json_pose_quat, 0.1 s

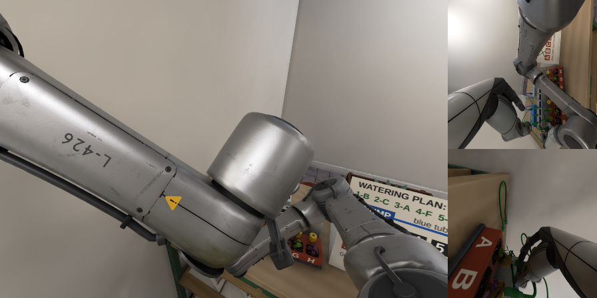R 602 -296 97, 49 -78 -38, 87 46 18, 0, tips 18 39 123, 23 60 124, 7 49 67, -11 47 60. L 359 -244 356, 59 6 -80, -2 100 5, 14, tips 15 -29 134, 16 -73 136, 6 -46 80, -11 -44 71. Base. Head -28 28. Camera 134 -45 629, 77 -42 -47, -47 -88 0
{"right": {"position": [0.602, -0.296, 0.097], "rotation": [0.512, 0.470, 0.685, -0.222], "gripper": 0.000, "thumb": [0.018, 0.039, 0.123], "index": [0.023, 0.060, 0.124], "middle": [0.007, 0.049, 0.067], "ring": [-0.011, 0.047, 0.060]}, "left": {"position": [0.359, -0.244, 0.356], "rotation": [0.312, -0.003, 0.950, 0.029], "gripper": 0.014, "thumb": [0.015, -0.029, 0.134], "index": [0.016, -0.073, 0.136], "middle": [0.006, -0.046, 0.080], "ring": [-0.011, -0.044, 0.071]}, "base": [0.000, 0.000, 0.000], "head": [-0.495, 0.490]}

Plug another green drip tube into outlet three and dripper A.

{"right": {"position": [0.602, -0.296, 0.095], "rotation": [0.510, 0.469, 0.686, -0.223], "thumb": [0.021, 0.067, 0.108], "index": [0.024, 0.036, 0.108]}, "left": {"gripper": 0.015, "index": [0.016, -0.073, 0.135], "middle": [0.006, -0.047, 0.081], "ring": [-0.011, -0.043, 0.071]}}
